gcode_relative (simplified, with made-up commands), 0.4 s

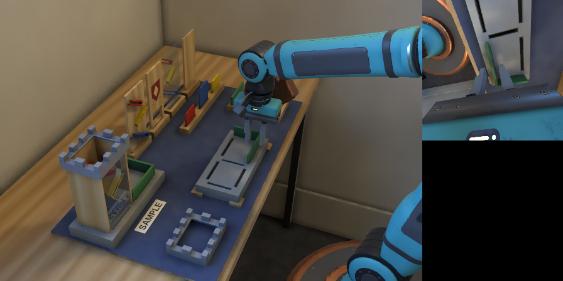R 443 -92 81, 0 0 -100, 100 4 0, 28. Camera 120 890 842, 33 -73 -60, -91 -42 0

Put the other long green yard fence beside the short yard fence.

G91 G1 X33.8 Y-55.1 Z18.4
